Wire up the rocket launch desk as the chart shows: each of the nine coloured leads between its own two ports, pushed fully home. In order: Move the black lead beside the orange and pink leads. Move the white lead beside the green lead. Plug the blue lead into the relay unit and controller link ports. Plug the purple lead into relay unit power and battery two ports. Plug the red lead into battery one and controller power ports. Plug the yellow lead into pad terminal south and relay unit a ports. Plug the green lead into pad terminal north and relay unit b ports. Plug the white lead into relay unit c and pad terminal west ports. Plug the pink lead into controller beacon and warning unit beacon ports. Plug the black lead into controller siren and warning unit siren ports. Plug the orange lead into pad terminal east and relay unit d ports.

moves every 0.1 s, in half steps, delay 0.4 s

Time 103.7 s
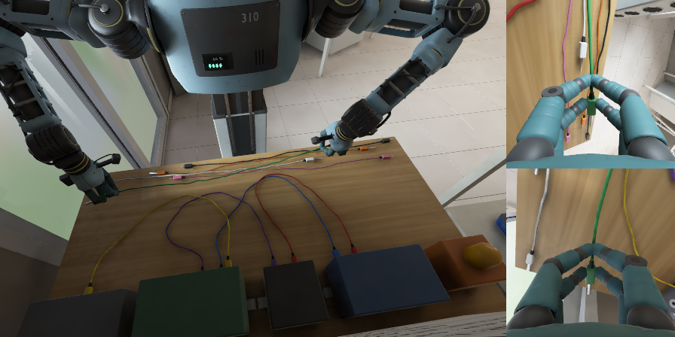C554 R389643330500600501551501414000t519498630i519508630m481512630r481489630e360543386 L557642370495591540478460589000t519505632i519496632m481490630r481513630e613561394

R532484422498496500500 L489484363466520497500e488514425
R547494438500484500500 L456488370484532499500
R558504454500468500500 L418492391496546502500
R560510471498454500500 L390494421498558500500
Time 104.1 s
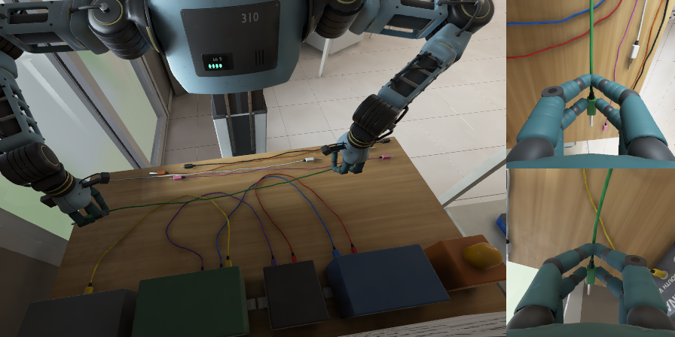C554 R391638312500600500547500412000t519498630i519508630m481512630r481489630e360550375 L561637345499599510481490598000t519505632i519496632m481490630r481513630e613560392

R559514491498444500500 L375496458498566500500
R554516504498440500500 L373496482498570502500e436524399
R549516510500438500500 L378498494498570502500e435518411
R548516508500438500500 L386500495498570502500e430514418
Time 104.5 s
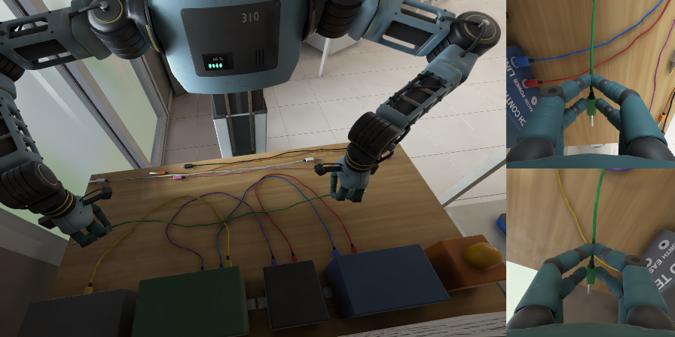C554 R398637301500600501554501416000t519498630i519508630m481512630r481489630e362556363 L554635324500600501497499600000t519505632i519496632m481490630r481513630e610564375

R546516506500438500500 L392500493498570502500
R546516504498438498500e514512471 L394500494500572502500
R548518504498438498500e517510467 L394498494500572502500
R550518502500440500500e519514463 L390498493500570502500
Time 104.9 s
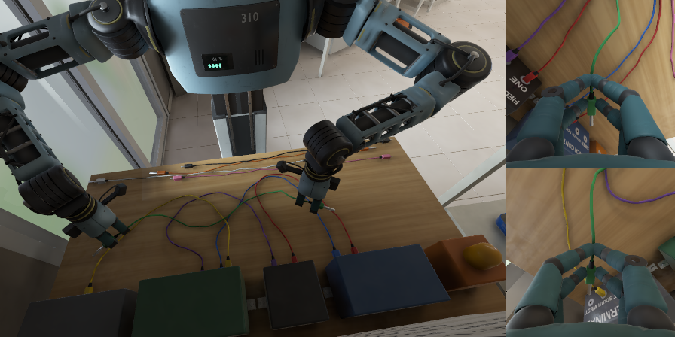C554 R409641300500600500584500445000t519498630i519508630m481512630r481489630e364559357 L529635318500600501544499590000t519505632i519496632m481490630r481513630e598570355

R552518502500444500500 L386498491498570502500
R550516502500452500500 L383498489498566502500
R544514501500464500500 L385498489498560502500
R534510501500476500500 L396498490500548502500
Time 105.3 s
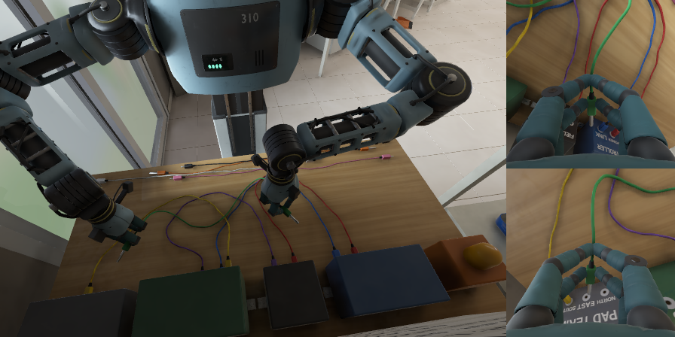C554 R417644301500600500598500481000t519499630i519508630m481512630r481489630e366562352 L510635317501600501579499562000t519505632i519496632m481490630r481513630e584572342

L418498492500534502500
R510500503 L446498494498520502500e447496490
L474498498e472494494
L492500501
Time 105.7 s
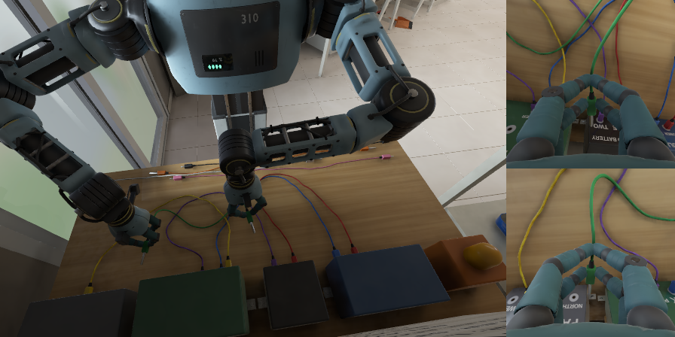C554 R426647300500600500600500510000t519499630i519508630m481512630r481489630e370565346 L488635314501600501597499526000t519505632i519496632m481490630r481513630e565573333

hold
L502500502500500502500
hold
hold
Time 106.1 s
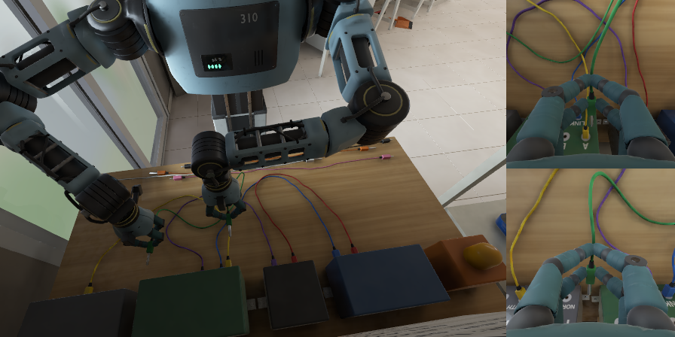C554 R427648300500600500599500513000t519499630i519508630m481512630r481489630e371566344 L479635313501600500599499513000t519505632i519496632m481490630r481513630e553572330

hold
hold
B501496500
B503485500
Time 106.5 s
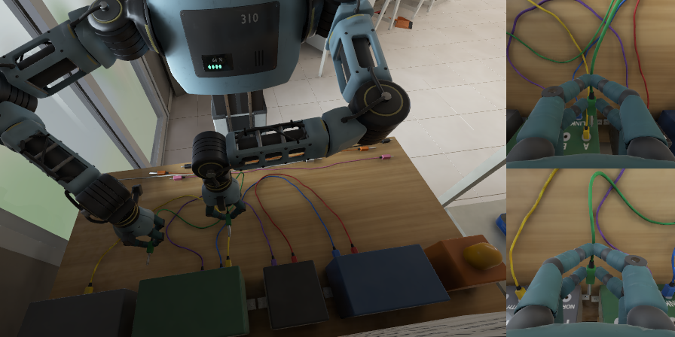C554 R427648300500600500599500513000t519499630i519508630m481512630r481489630e371566344 L479635313500600500599500513000t519505632i519496632m481490630r481513630e553572330

B505473501
B506466501
B506469500
B504480500
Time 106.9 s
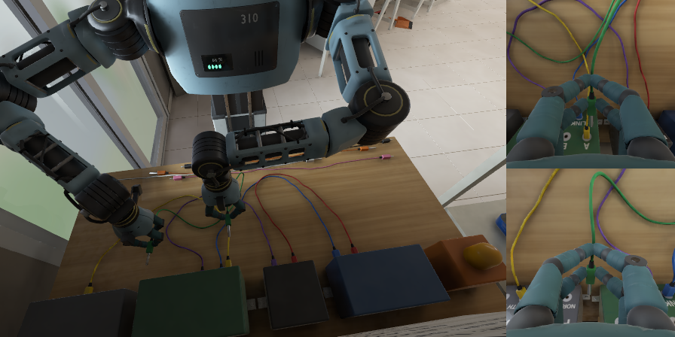C554 R427648300500600500599500513000t519499630i519508630m481512630r481489630e370566344 L478635313500600500599500513000t519505631i519496632m481490630r481513630e553572330

hold
hold
hold
hold
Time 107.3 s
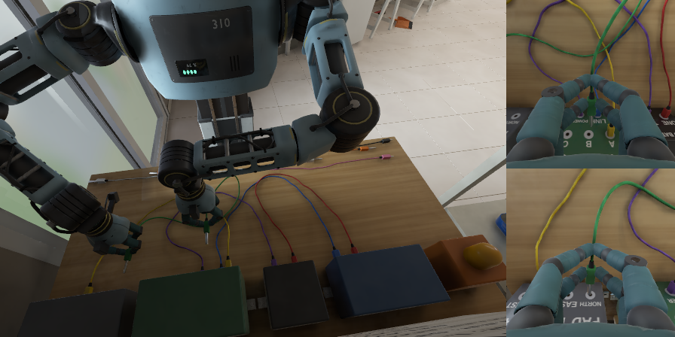C554 R412649295501600500599499513000t519499630i519508630m481512630r481489630e358566340 L463635308501600500599499513000t519505631i519496632m481490630r481513630e540572326

L490500499
hold
hold
hold
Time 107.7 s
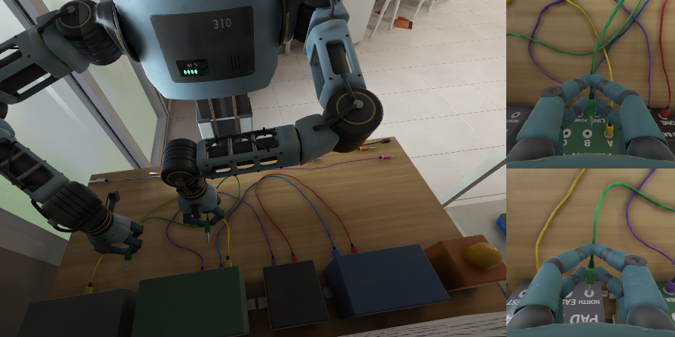C554 R415647296499600500599501513000t519499630i519508630m481512630r481489630e357566339 L466635309499600500599501514000t519505631i519496632m481490630r481513630e540572326

hold
hold
hold
hold
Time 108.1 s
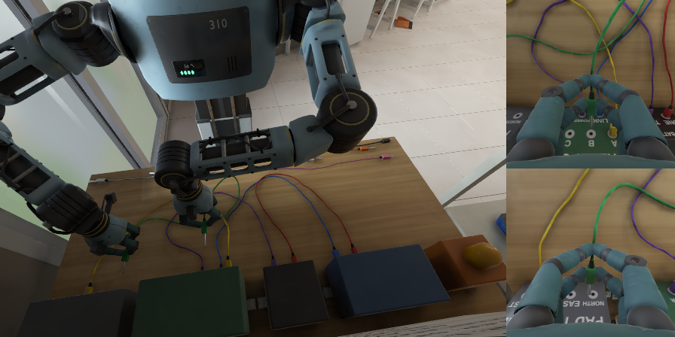C554 R413648295500600500599500513000t519499630i519508630m481512630r481489630e357566339 L464635308500600500599500513000t519505631i519496632m481490630r481513630e539572325

R502506494 L503496484
R505516488 L509498465
R506530480 L510516453
R506538478 L510536451
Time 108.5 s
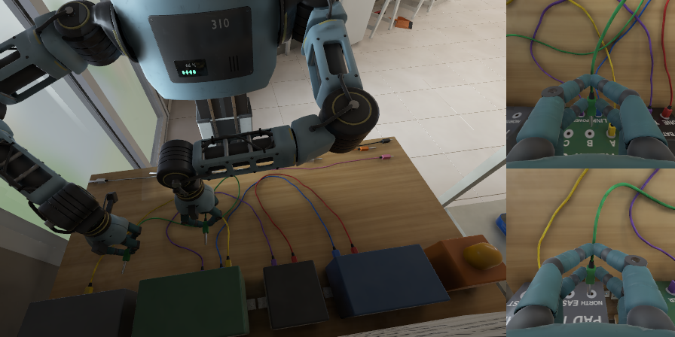C554 R413648295500600500599500513000t519499630i519508630m481512630r481489630e357566339 L464635308500600500599500514000t519505631i519496632m481490630r481513630e539572326

R504534478 L507542458
R503524484498498500500 L504534470498500500500
R503512490 L503520486
hold
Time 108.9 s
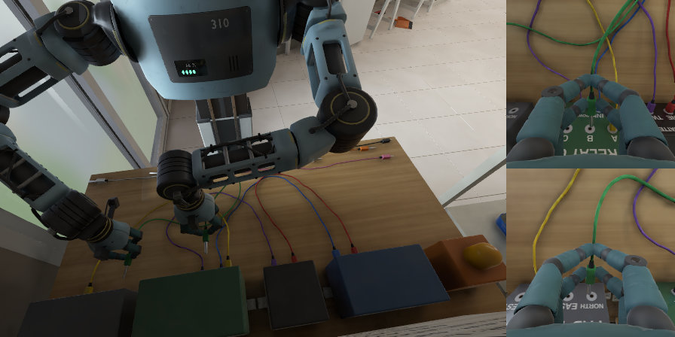C554 R414652293500600501599500513000t519499630i519508630m481512630r481489630e358567338 L465636302500600501599500514000t519505631i519496632m481490630r481513630e538572325

hold
hold
hold
hold
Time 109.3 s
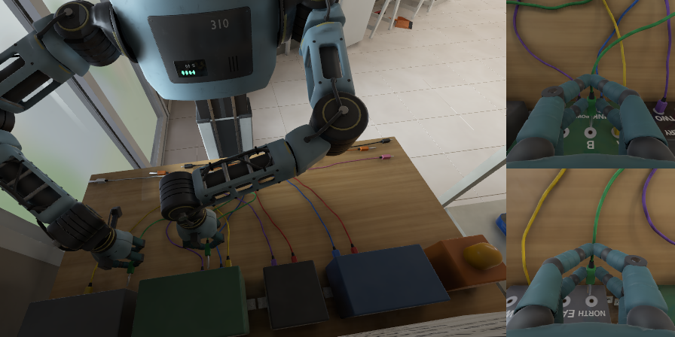C554 R414656289500600500599500514000t519499630i519508630m481512630r481489630e361570335 L466642297500600500599500513000t519505631i519496632m481490630r481513630e536574326

hold
hold
hold
R502498494500494500500 L500498494
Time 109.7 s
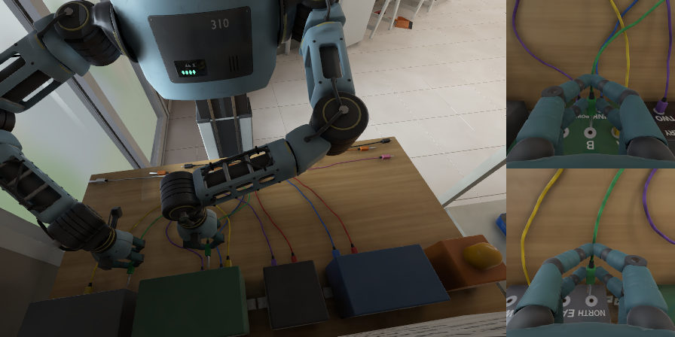C554 R414656289500600500599500514000t519499630i519508630m481512630r481489630e361570335 L466642297500600500599500513000t519505631i519496632m481490630r481513630e536575326

R501500486500486500500 L501498486
R503500482 L501498482
R503498482 L501498484
R505498486 L503498486
R503498486 L503498488
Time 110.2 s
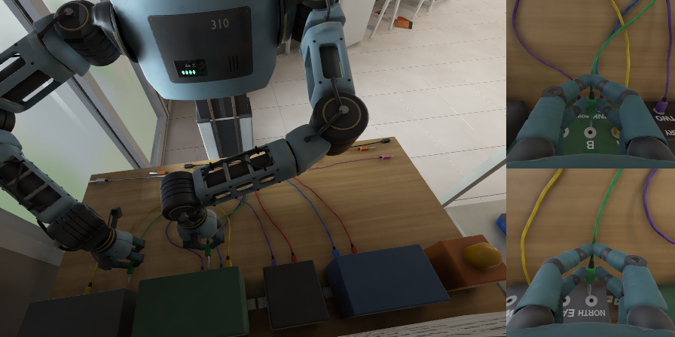C554 R414656289500600500599500515000t519499630i519508630m481512630r481489630e361570335 L466642296500600500599500513000t519505631i519496632m481490630r481513630e536574326

R505500482 L505498484
R506500476 L506498478
R504500472 L506498472
R504498472 L506498472
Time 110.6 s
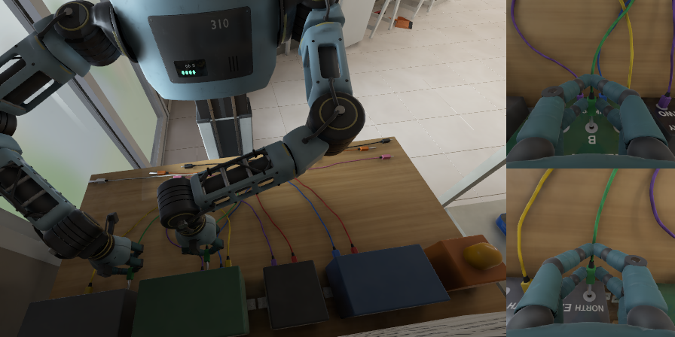C554 R414656285500600500598500520000t519499630i519508630m481512630r481489630e362571333 L466642293500600500599500513000t519505631i519496632m481490630r481513630e534574326

R507498468 L506498470
R506500470 L506500470
R507498466 L507500468
R505500466 L507500464
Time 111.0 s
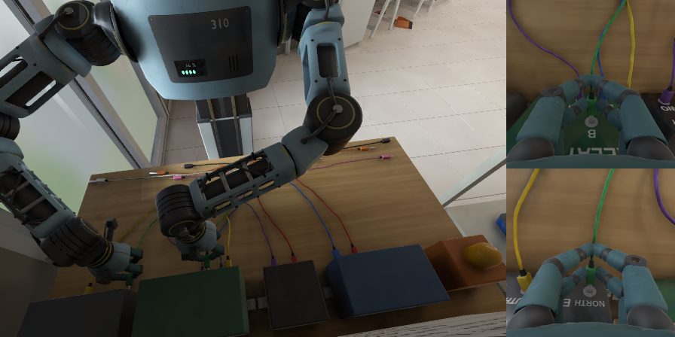C554 R415657282500600501598500520000t519499630i519508630m481512630r481489630e365571331 L466642289500600500599500513000t519505631i519496632m481490630r481513630e533574326

R504502472
R503500482
R503500492 L502500494
R500500500 L502500502
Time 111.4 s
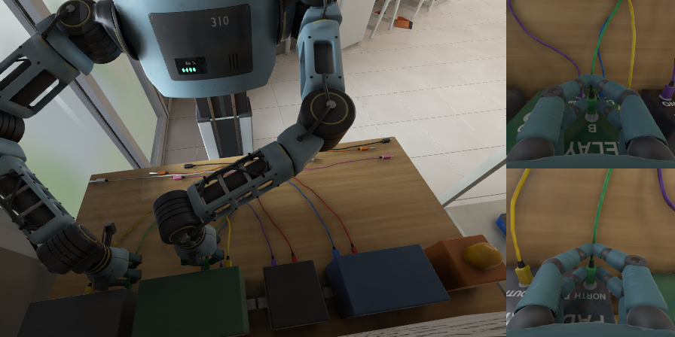C554 R415656279500600500598500520000t519499630i519508630m481512630r481489630e367572329 L467642287500600501599500513000t519505631i519496632m481490630r481514631e530574326

R500500502 L502500504
R502500502 L502500504
hold
hold
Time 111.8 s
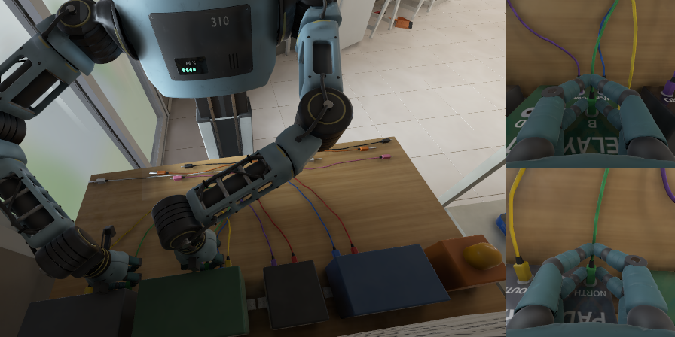C554 R415656277500600500598500520000t519499630i519508630m481512630r481489630e368573328 L467642285500600500599500514000t519505631i519496632m481490630r481514631e529574326

Rt500523484i500463473m500463474r500536475 Lt500473481i500541466m500537473
R502500498t500513491i500474483m500473484r500526484 L502498500t500483488i500529478m500527483r500472483
Rt500492499i500498496m500495496r500504496 Lt500505497i500502494m500503496r500494496
R500496500t500476502i500517501m500513501r500487501 L502494502t500520500i500480498m500485500r500511500
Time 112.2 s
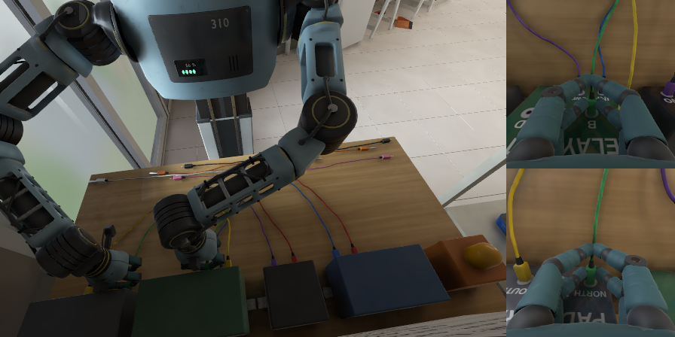C554 R415656278500600500598500520000t519499630i519508630m481512630r481489630e367572329 L467642285500600500599500514000t519505631i519496632m481490630r481513631e531574325

R499474512t500476502i500521502m500516501r500484501 L499474514t500520501i500477500m500482501r500514501e508484495
R495452532i500521502m500517501r500483501 L497452534t500517502m500481501r500515501
R486440571500502500500i500510501m500509500r500491501 L502446576500498500500m500491501r500509501
R473442604500510500500t500498500m500502500r500497500e441460563 L511456613500492500500m500497500r500503500
R457456609500532500500e440458575 L540480626500476500500m500501500
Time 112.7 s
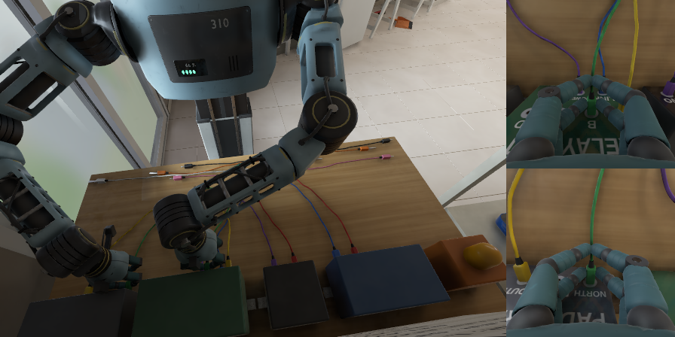C554 R416656277500600500598500520002t519491629i519509629m481514630r481486630e367572329 L467642285500600500599500514000t519510629i519494630m481487630r481515630e531574325

R442470592502556500500r500501500 L571502620502460500500r500499500
R438482569502572500500 L598518600502444500500
R440490553504576500500 L614524581504432500500
R444496546502576500500 L619524564504426498500
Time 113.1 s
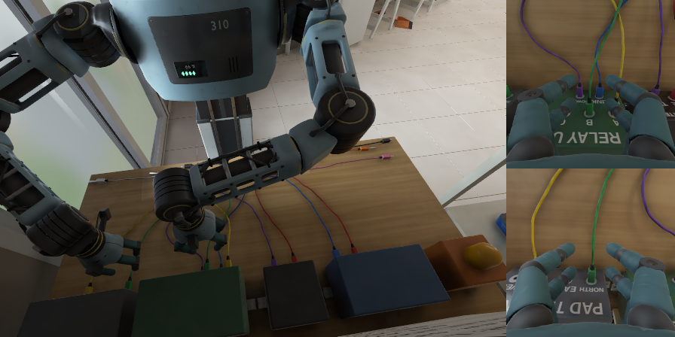C554 R413647287500600499598500518039t519473631i519528631m481528631r481472631e359567336 L467634296500600499599500515037t519527631i519474631m481472631r481528631e538571325

R448498542502576500500 L620524556504422498500e607506567
R449498540502576500500 L618522550502422498500
R449498536502576500500 L619522544502422498500
R449502534500576500500 L621522542502422498500
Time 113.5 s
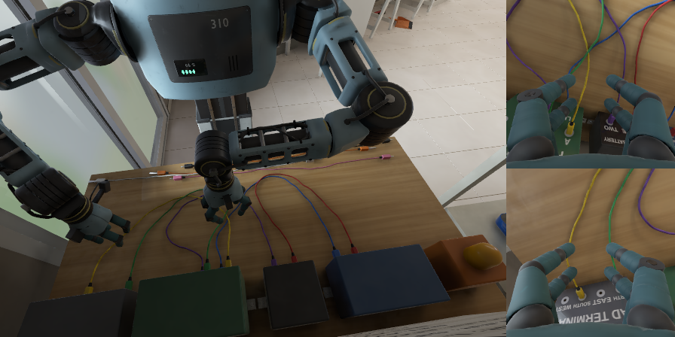C554 R404643300500600499599500485039t519473631i519528631m481527631r481473631e350560350 L479635313499600498592501539038t519527631i519473631m481472631r481528631e557574331

R447504534500576500500 L623524542502422500500
R443508536500576500500 L629530545500424500500
R439514537500576502500 L631534549500428498500
R437528539500572502500e497486538 L624542552500436498500
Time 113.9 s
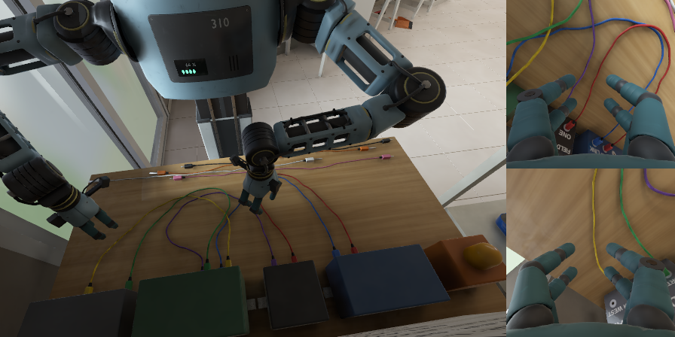C554 R393643308500600500577500436039t519473631i519528631m481527631r481473631e347555360 L503639323500600499559501581038t519527631i519473631m481473631r481527631e577574344

R437542539500566500500e500492528 L612548553500448498500
R447548534500546500500e498500520 L586548547500466498500
R460544529500526500500e499498510 L559540535500482498500
R476528518 L530524521
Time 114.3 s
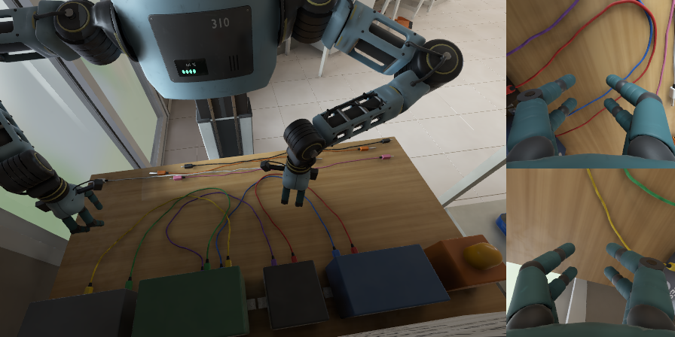C554 R384644313501600500544500410039t519473631i519528631m481527631r481473631e345551369 L523644329499600499520501598038t519527631i519473631m481473631r481527631e592571366

L513510509
hold
hold
L500500502
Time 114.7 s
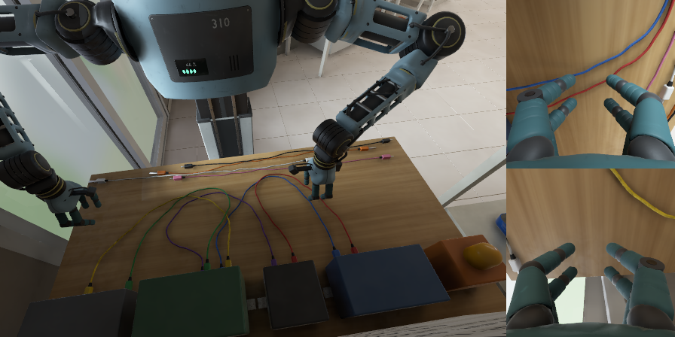C554 R373653320500600500507500400039t519473631i519528631m481527631r481473631e345550373 L543653338500600499489501599038t519527631i519473631m481473631r481527631e598566382

hold
hold
L498500502
R502500502
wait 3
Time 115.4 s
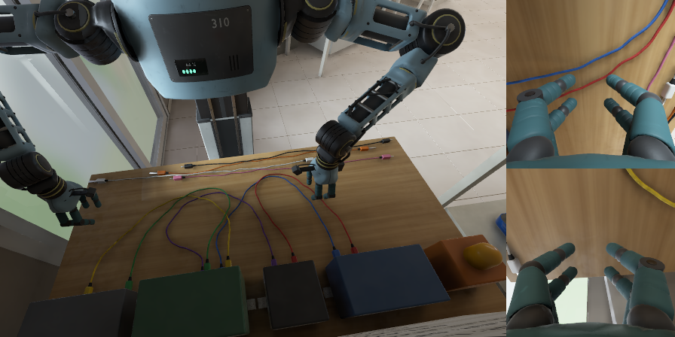C554 R371654321500600500506500400039t519473631i519528631m481527631r481473631e345549373 L545654339500600500489500599038t519527631i519473631m481473631r481527631e598566383

B496500500
B485500500
B470500500
B456500499
B447500499
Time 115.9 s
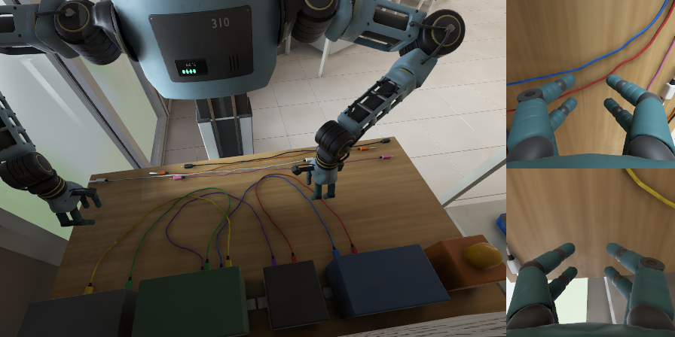C554 R371654321500600500506500400039t519473631i519528631m481527631r481473631e345550373 L545654339500600500489500599038t519527631i519473631m481473631r481527631e598566383

B445501499
B449501499
B458500499
B472500500
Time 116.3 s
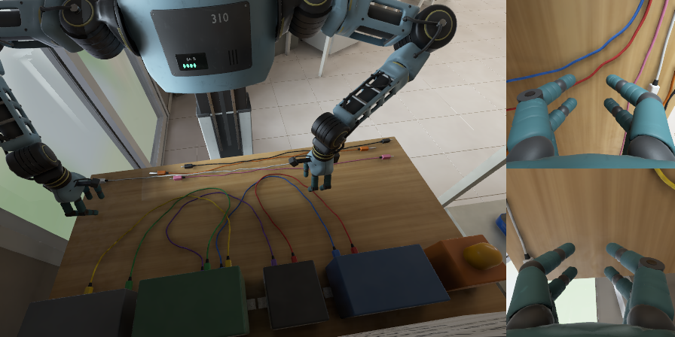C554 R370655332500600500506500400039t519473631i519528631m481527631r481473631e344549386 L543655350500600500489500599038t519527631i519473631m481473631r481527631e596565395

B488500500
hold
hold
hold
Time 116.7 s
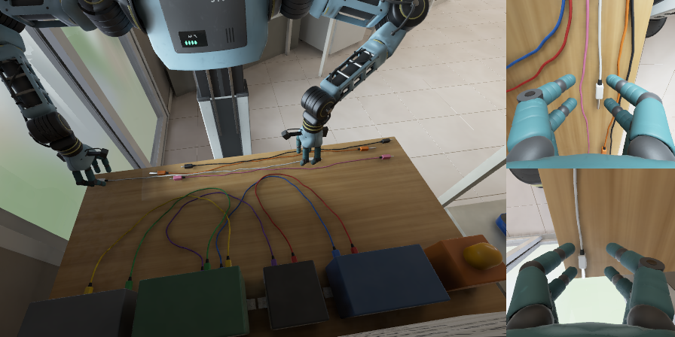C554 R367654356500600499506499400039t519473631i519528631m481527631r481473631e341550407 L540654374500600499489501599038t519527631i519473631m481473631r481527631e593566416

hold
L499498508
hold
hold
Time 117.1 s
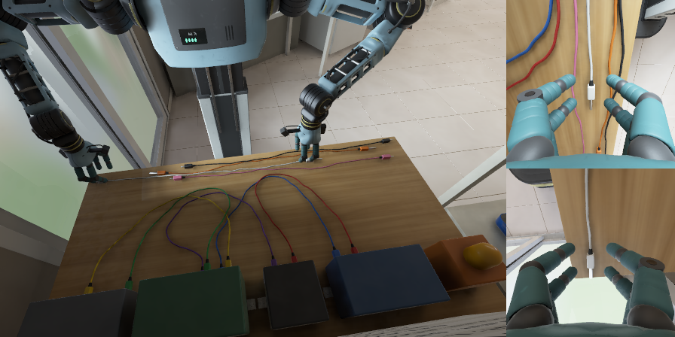C554 R366654358500600500506500400039t519473631i519528631m481527631r481473631e340550410 L540654375500600499489501599038t519527631i519473631m481473631r481527631e593566418

hold
R500514500t500506500i500495500m500495500r500505500 L500514502t500494500i500505500m500505500r500495500
R500526502 L500526504
R500534502t500506500i500495500m500495500 L500534504t500494500i500505500m500505500r500495500
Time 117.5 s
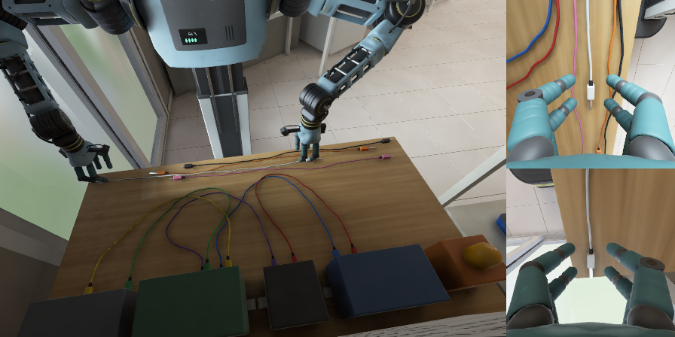C554 R366654358500600500506500400039t519473631i519528631m481527631r481473631e340549410 L540654376500600499489501599038t519527631i519473631m481473631r481527631e593566419

R500534502t500506500i500495500m500495500r500505500 L500534502502500500500t500494500i500505500m500505500r500495500
R500532502t500506500i500495500m500495500r500505500 L500532502t500494500i500505500m500505500r500495500
R502528502t500506500i500495500m500495500 L500528502t500494500i500505500m500505500r500495500
R500520502500500502500t500506500i500495500m500495500r500505500 L502520502t500494500i500505500m500505500r500495500
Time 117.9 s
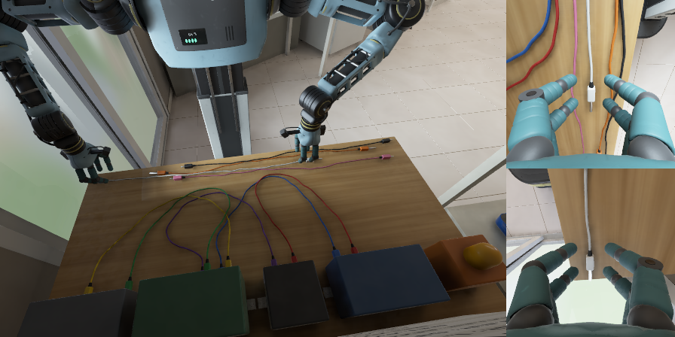C554 R366657358500600500506500400032t519477631i519525631m481524631r481476631e340550409 L539657375500600500489500599031t519523631i519476631m481475631r481524631e593567418

R500512502t500506500i500495500m500495500r500505500 L502512502t500494500i500505500m500505500r500495500
Rt500506500i500495500m500495500 L502506502t500494500i500505500m500505500r500495500
Rt500506500i500495500m500495500r500505500 Lt500494500i500505500m500505500r500495500
Rt500506500i500495500m500495500r500505500 Lt500494500i500505500m500505500r500495500
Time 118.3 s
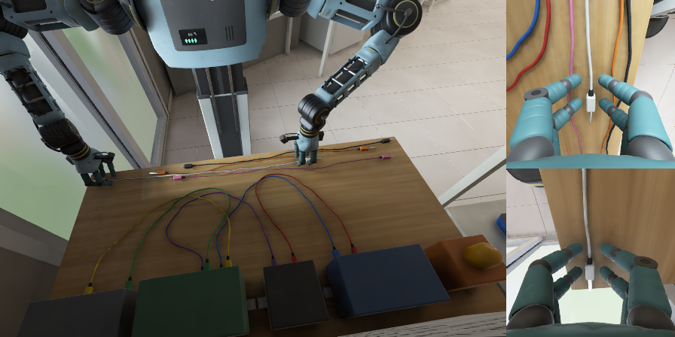C554 R366663358500600500506500400019t519484631i519519631m481519631r481481631e341553405 L539663375500600501489499599019t519516631i519481631m481481631r481519631e592570416

Rt500506500i500495500m500500499r500499500 Lt500494500i500505500m500500499r500499500
Rt500506500i500495500m500500499r500499500 Lt500494500i500505500
Rt500506500i500495500 Lt500494500i500505500
Ri500494500 L500502500i500506499m500501500r500500499
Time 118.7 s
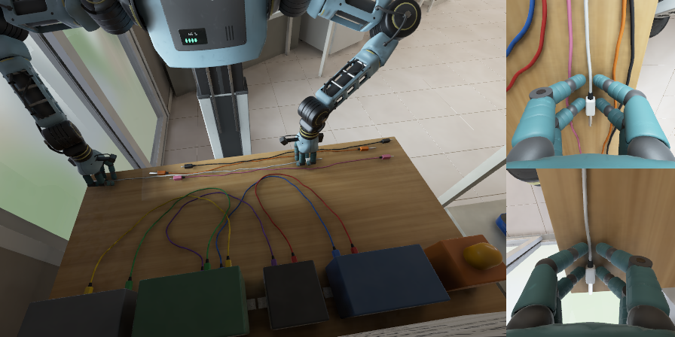C554 R366664358499600500506500400007t519490631i519514631m481514631r481485631e341554404 L540664376500600501489499599007t519510631i519487631m481486631r481514631e592570415

Rt500505499i500493499 Lt500495499i500507499m500499501
Ri500491498m500501500 Li500508498m500499500
Rt500506497i500493497m500498499r500504499 Lt500489495i500514494m500510496r500489496
Rt500517491i500477488m500482492r500520491 Lt500479488i500528483m500526487r500474487
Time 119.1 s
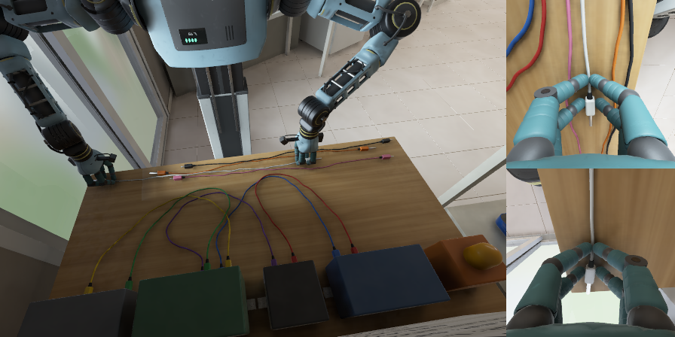C554 R366664358499600500506500400000t519495632i519511632m481514631r481485631e341554404 L539664376500600501489499599000t518505632i519490632m481485631r481514632e592570415

Rt500526483i500464475m500468481r500533480 Lt500470479i500540469m500537476r500463475
Rt500531478i500458467m500462474r500538473 Lt500470478i500541467m500537474r500463473
Rr500536474 Lt500471479i500540468r500464474
Li500539469r500464474
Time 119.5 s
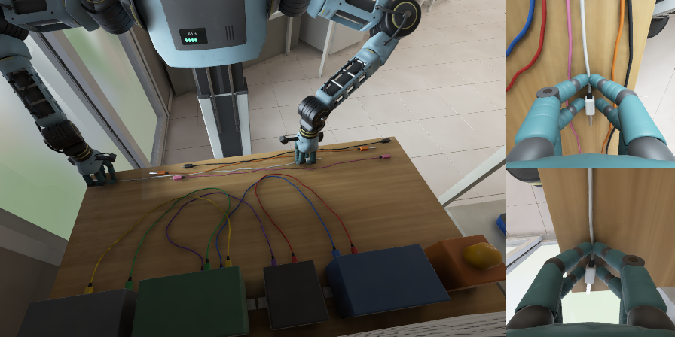C554 R366664358500600500506500400000t519495633i519510633m481514631r481485631e341554404 L539664376500600501489499599000t518505633i519490633m481484631r481514631e592570416

Rt500528480
R502480498 L500482500
R502452494 L502456496
R504418474 L504424478
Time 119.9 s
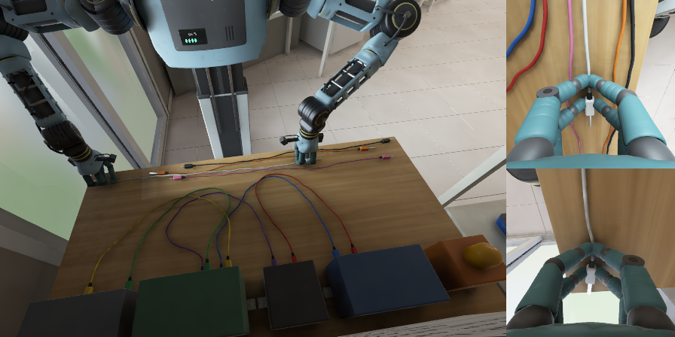C554 R366664358500600500506500400000t519498632i519508632m481512630r481489630e341554404 L539664375500600500489500599000t518502631i519492632m481487630r481511630e592570415

R508396450 L507400460t500472480
R512396425 L509398438
R515410405 L512410421
R519434385 L516432399
R520450365 L517448381e485498433
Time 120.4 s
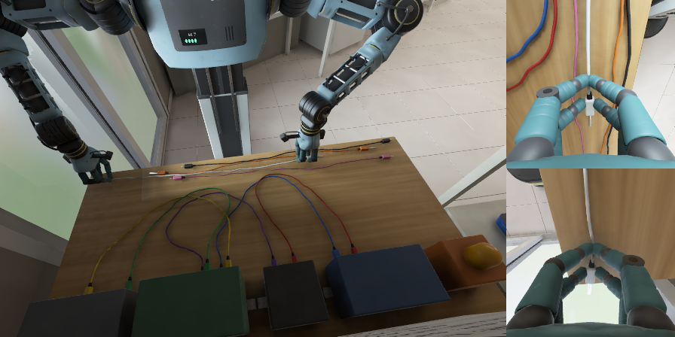C554 R366657356499600500506500400000t519498631i519508632m481512630r481489630e341551407 L540658374500600500489500599000t518502631i519492632m481487630r481510630e592568417

R523466353 L518462367
R523474351 L519472361
R522486365498494500500e549532387 L504482374498504500500
R523496385498482500500 L482488396498510500500
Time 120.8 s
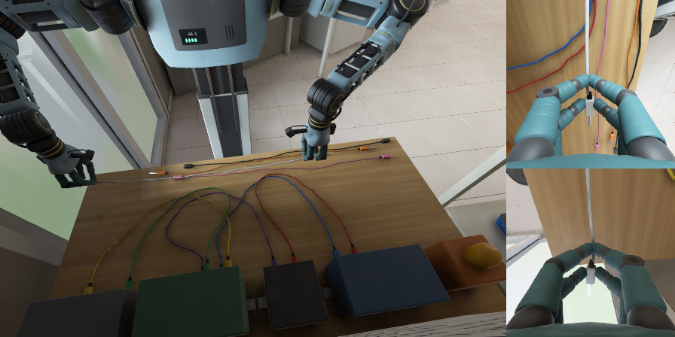C554 R369641340499600500506500400000t519498631i519508632m481512630r481489630e341552403 L542641361500600501489500599000t518502631i519492632m481487630r481510630e592564413

R518504423498468500500 L447492436496522500500
R513510463496454500500 L415496477496532500500
R504512504496446502500 L392498522496544500500
R499514534498442502500 L380498553498552500500
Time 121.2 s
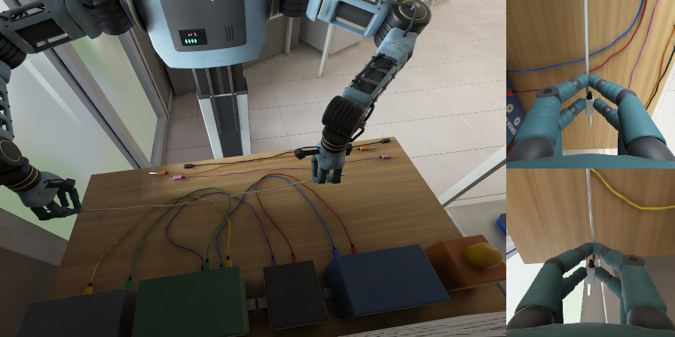C554 R372636314500600501507501400000t519498631i519508632m481512630r481489630e347560383 L544636336500600502490498599000t518502631i519492632m481487630r481510630e587566398

R496514548498440500500 L376498571500558502500e470512468
R496514552500438500500 L376500575500562502500e463510461
R496514548500438500500 L378500571500566502500
R494514548502438500500 L377500567500568500500
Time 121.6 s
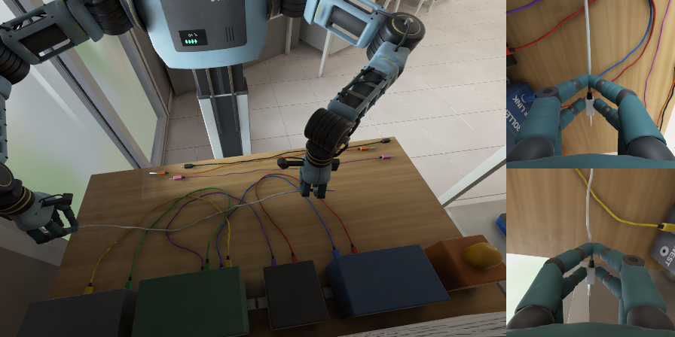C554 R375637303500600501527501404000t519498631i519508632m481512630r481489630e352562375 L534635328500600501504499600000t518502631i519492632m481487630r481510630e580568387

R492512546500440500500 L375500563502568500500
R492512546500440500500 L375500557502568500500
R492512546500440500500 L374498548502568502500
R492512548502438500500 L373498538500566502500e398506446
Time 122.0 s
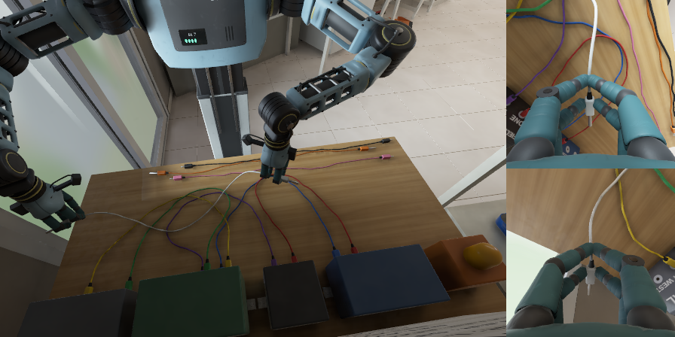C554 R374640312500600500565500424000t519498631i519508632m481512630r481489630e348561381 L508635341500600500545500590000t518502631i519492631m481487630r481510630e574570381

R492512548502438500500 L372498522500562502500e387502451
R492514548502440500500 L371498506500558502500e379498459
R492514548500444500500 L374498494500550502500
R494514546500448500500 L381498487500542502500
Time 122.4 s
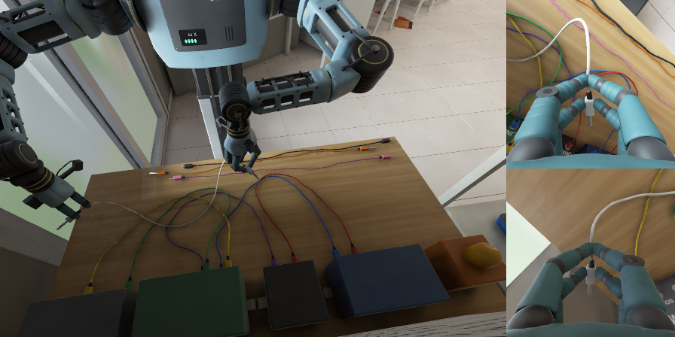C554 R373643320500600499589500454000t519498631i519508632m481512630r481489630e345560387 L485635352501600500578499563000t518502631i519492631m481487630r481510630e559574370

R495512544500458500500 L403498487500532504500
R497510538502468500500 L427498490500522504500
R500506524502482500500 L458498495498512504500
L482500499
